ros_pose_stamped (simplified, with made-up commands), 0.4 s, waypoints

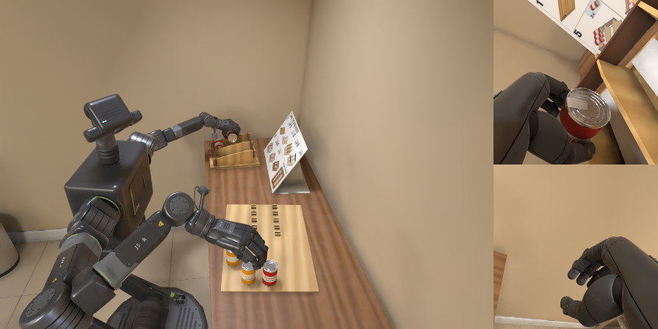R 477 -325 1198, 41 -8 -91, 89 -16 42, 24, tips 16 27 124, 21 67 125, 4 66 125, -13 67 121, -28 69 109. L 328 821 901, 13 47 -88, -94 -22 -26, 45, tips 16 -14 125, 21 -74 125, 4 -76 126, -13 -75 121, -28 -71 109. Base. Camera 480 -873 1843, -3 83 -56, 100 4 1
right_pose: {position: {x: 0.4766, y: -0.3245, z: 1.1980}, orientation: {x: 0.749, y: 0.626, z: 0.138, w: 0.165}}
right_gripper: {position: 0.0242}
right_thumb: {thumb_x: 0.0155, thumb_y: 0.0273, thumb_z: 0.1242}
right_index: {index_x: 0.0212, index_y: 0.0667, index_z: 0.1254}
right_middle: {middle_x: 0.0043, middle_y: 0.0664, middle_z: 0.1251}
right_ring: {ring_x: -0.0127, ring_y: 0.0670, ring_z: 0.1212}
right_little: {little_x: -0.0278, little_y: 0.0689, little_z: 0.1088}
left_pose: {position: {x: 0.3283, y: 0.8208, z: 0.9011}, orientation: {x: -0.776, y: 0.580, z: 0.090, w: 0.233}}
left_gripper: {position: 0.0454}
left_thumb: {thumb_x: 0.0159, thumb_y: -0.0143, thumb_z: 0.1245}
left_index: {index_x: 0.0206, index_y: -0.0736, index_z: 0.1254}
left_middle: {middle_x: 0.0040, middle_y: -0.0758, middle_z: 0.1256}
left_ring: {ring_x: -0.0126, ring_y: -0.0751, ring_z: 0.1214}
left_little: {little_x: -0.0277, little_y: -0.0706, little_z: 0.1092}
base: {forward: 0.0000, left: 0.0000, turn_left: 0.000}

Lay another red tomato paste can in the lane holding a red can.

right_pose: {position: {x: 0.4769, y: -0.3250, z: 1.1978}, orientation: {x: 0.750, y: 0.626, z: 0.138, w: 0.164}}
right_gripper: {position: 0.0243}
right_thumb: {thumb_x: 0.0155, thumb_y: 0.0274, thumb_z: 0.1242}
right_middle: {middle_x: 0.0044, middle_y: 0.0663, middle_z: 0.1249}
right_ring: {ring_x: -0.0127, ring_y: 0.0670, ring_z: 0.1211}
right_little: {little_x: -0.0277, little_y: 0.0684, little_z: 0.1088}
left_pose: {position: {x: 0.3283, y: 0.8208, z: 0.8811}, orientation: {x: -0.768, y: 0.578, z: 0.110, w: 0.251}}
left_gripper: {position: 0.0309}
left_thumb: {thumb_x: 0.0139, thumb_y: -0.0383, thumb_z: 0.1195}
left_index: {index_x: 0.0210, index_y: -0.0631, index_z: 0.1234}
left_middle: {middle_x: 0.0043, middle_y: -0.0670, middle_z: 0.1235}
left_ring: {ring_x: -0.0127, ring_y: -0.0718, ring_z: 0.1207}
left_little: {little_x: -0.0276, little_y: -0.0708, little_z: 0.1092}
base: {forward: -0.0002, left: -0.0001, turn_left: 0.000}
